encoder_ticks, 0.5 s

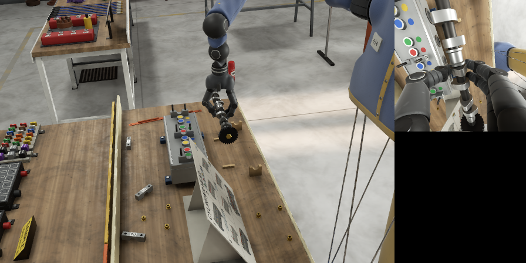R joints 100 65 -115 125 -76 -6 -13, 566 -405 222, -1 -1 -100, -94 33 0, 23, tips 0 -25 176, 15 16 178, -15 24 178. Torso joints 887. Base. Camera 873 1090 1081, -12 -84 -52, -98 17 -5
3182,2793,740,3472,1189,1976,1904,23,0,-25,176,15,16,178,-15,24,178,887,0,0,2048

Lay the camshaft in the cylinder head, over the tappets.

3180,2719,756,3330,1195,2020,1829,8,0,-1,165,15,-4,169,-15,5,171,885,0,0,2048
